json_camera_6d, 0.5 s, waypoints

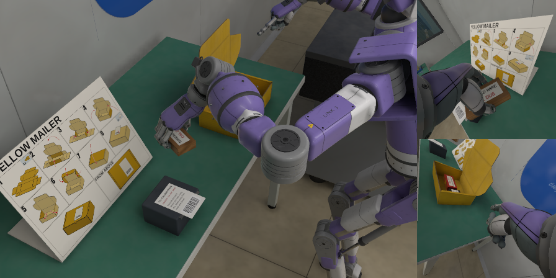R 265 -396 1697, -9 75 66, -95 13 -27, 0, tips 26 84 88, 26 134 108, 5 27 84, -8 23 82. L -91 -17 1216, -7 56 83, 84 -41 35, 52, tips 14 -15 124, 20 -83 125, 4 -82 125, -13 -81 122. Base. Camera 1821, -1 -72 -69
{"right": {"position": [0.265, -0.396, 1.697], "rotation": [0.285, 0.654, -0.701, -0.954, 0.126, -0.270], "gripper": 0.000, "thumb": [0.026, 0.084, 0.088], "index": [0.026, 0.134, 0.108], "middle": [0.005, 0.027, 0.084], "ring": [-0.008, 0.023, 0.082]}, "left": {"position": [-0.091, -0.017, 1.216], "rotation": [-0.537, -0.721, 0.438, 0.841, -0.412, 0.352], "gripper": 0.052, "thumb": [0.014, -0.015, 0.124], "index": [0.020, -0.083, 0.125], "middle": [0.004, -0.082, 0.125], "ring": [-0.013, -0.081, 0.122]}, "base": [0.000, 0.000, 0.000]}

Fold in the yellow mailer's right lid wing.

{"right": {"position": [0.185, -0.371, 1.715], "rotation": [0.531, 0.580, -0.618, -0.846, 0.316, -0.431], "gripper": 0.000, "thumb": [0.026, 0.084, 0.088], "index": [0.027, 0.141, 0.100], "middle": [0.005, 0.030, 0.076], "ring": [-0.008, 0.026, 0.073]}, "left": {"position": [-0.022, -0.049, 1.270], "rotation": [-0.223, -0.813, 0.538, 0.975, -0.192, 0.115], "gripper": 0.037, "thumb": [0.016, -0.053, 0.112], "index": [0.021, -0.060, 0.121], "middle": [0.004, -0.070, 0.123], "ring": [-0.012, -0.075, 0.121]}, "base": [0.000, 0.000, 0.000]}
